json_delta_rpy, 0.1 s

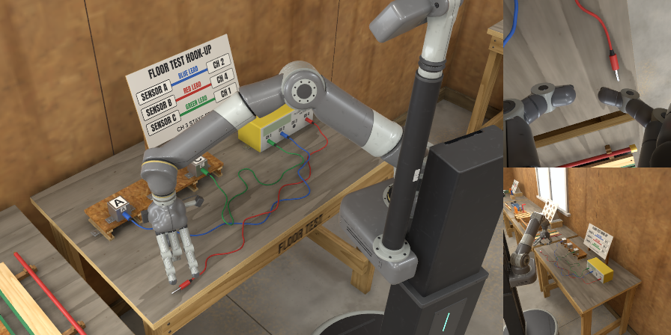R 288 610 93, -8 1 -100, -99 9 8, 27, tips 0 -26 158, 30 122 159, 0 24 160, -30 125 157. Base. Camera -784 908 1278, 69 -35 -63, -45 -89 0

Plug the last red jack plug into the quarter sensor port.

{"arm": {"position": {"x": -15.8, "y": -4.7, "z": -4.9}, "rotation": {"roll": -0.1, "pitch": -1.1, "yaw": 5.7}, "grip": 0.18}}
